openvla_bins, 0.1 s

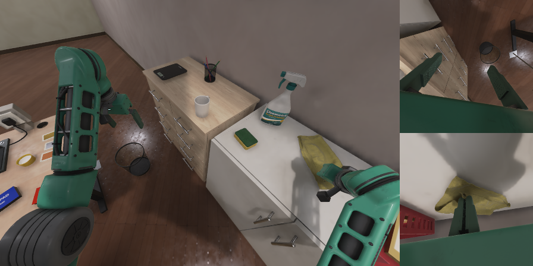R 483 171 512, 36 21 91, -73 -54 42, 2. L -295 -35 539, 1 54 84, -100 -4 3, 104. Base. Head 23 52. Camera 660, 0 -62 -79

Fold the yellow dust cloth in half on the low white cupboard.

132 132 124 127 129 130 0 128 128 128 128 128 128 255 128 128 131 128 128
